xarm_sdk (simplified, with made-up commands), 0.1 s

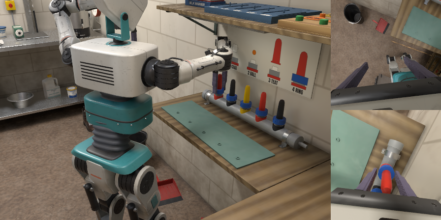R 625 -214 103, 0 0 -100, 97 -25 0, 64. L 328 196 325, 0 0 -100, 0 -100 0, 128. Base. Camera -879 -827 718, 76 49 -42, 54 -84 -1
right.set_servo_cartesian([624.9, -213.6, 103.0, -179.8, 0.0, 75.6])
right.set_gripper_position(423)
left.set_servo_cartesian([328.0, 196.2, 325.0, 180.0, 0.0, 0.1])
left.set_gripper_position(850)
base.move(0.0, 0.0, 0.0)

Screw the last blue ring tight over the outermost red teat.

right.set_servo_cartesian([624.9, -213.5, 103.0, -179.8, 0.0, 93.6])
right.set_gripper_position(311)
left.set_servo_cartesian([327.9, 196.2, 324.8, 180.0, 0.0, 0.1])
